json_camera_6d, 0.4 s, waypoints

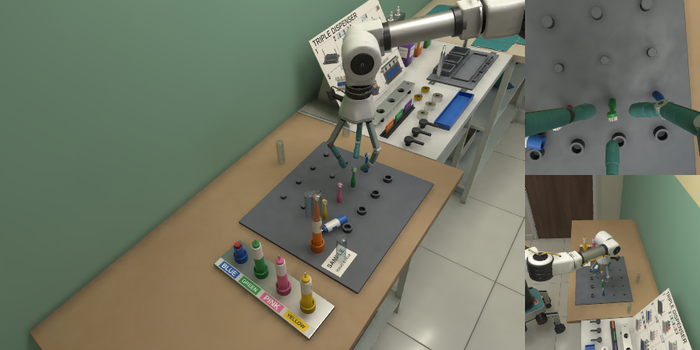R 238 -34 987, 12 73 67, 98 -21 6, 42, tips 0 -27 200, 24 14 200, -24 14 200. Base. Camera 1610, -11 -73 -67
{"arm": {"position": [0.238, -0.034, 0.987], "rotation": [-0.180, -0.651, 0.738, 0.977, -0.207, 0.057], "gripper": 0.042, "thumb": [0.000, -0.027, 0.200], "index": [0.024, 0.014, 0.200], "middle": [-0.024, 0.014, 0.200]}, "base": [0.000, 0.000, 0.000]}

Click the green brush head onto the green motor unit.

{"arm": {"position": [0.243, 0.001, 1.019], "rotation": [-0.180, -0.650, 0.738, 0.978, -0.201, 0.062], "gripper": 0.026, "thumb": [0.000, -0.018, 0.199], "index": [0.014, 0.009, 0.199], "middle": [-0.015, 0.008, 0.199]}, "base": [0.000, 0.000, 0.000]}
